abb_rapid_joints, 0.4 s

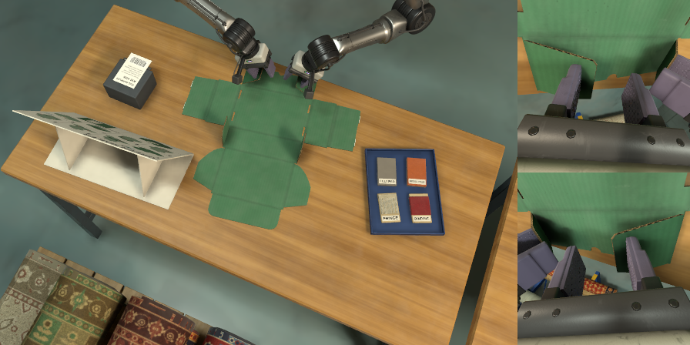R joints 45 35 -94 107 56 -52 63, 330 -50 63, -9 41 -91, 18 -89 -42, 50. L joints -7 14 -32 114 25 -83 47, 307 53 62, 8 -41 -91, 19 -89 42, 50. Torso joints 499. Base. Camera 1174 362 1449, -35 -18 -92, -44 90 -1
T_ROB_R: MoveAbsJ [45.3,34.5,-94.1,106.9,56.1,-52.3,63.2], vmax, fine, tool0;
T_ROB_R: g_MoveTo 50.1;
T_ROB_L: MoveAbsJ [-6.8,13.5,-31.6,113.8,25.0,-82.6,47.2], vmax, fine, tool0;
T_ROB_L: g_MoveTo 49.9;
Set_torso [499.4];
Set_base [0.0,0.0,0.0];

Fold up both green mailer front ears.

T_ROB_R: MoveAbsJ [43.3,32.2,-94.5,102.7,54.8,-50.4,62.2], vmax, fine, tool0;
T_ROB_R: g_MoveTo 50.0;
T_ROB_L: MoveAbsJ [-6.5,12.3,-32.4,109.1,24.1,-78.8,46.0], vmax, fine, tool0;
T_ROB_L: g_MoveTo 49.8;
